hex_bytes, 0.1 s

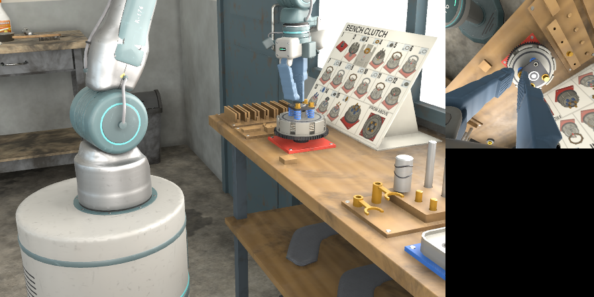R 173 316 1348, 2 100 0, 63 -1 78, 13. Base. Camera 437, -1 31 95, 100 3 0

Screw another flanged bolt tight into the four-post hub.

7F58078047F280655EDC2800800800
